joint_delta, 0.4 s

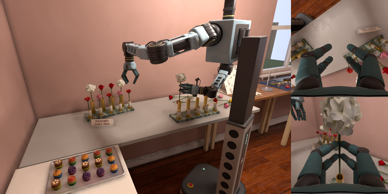R joints 12 17 -98 91 -86 -78 -162, 311 59 1042, 95 31 3, 31 -95 0, 1, tips 19 -8 131, 19 9 131, -19 9 131, -19 -9 131. L joints 53 64 -52 89 -106 93 55, 491 398 1135, 0 0 -100, 81 59 0, 35, tips 18 25 131, 19 -26 131, -19 -25 131, -19 26 131. Torso joints 930. Base. Camera -356 1134 1442, 65 -67 -35, -72 -69 -3

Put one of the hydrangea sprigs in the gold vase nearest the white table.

R482424491285469491641499t500505498i500492497m500493497r500507497 L500500500500500500500501t500501500i500500500m500500500r500500500 B500500500
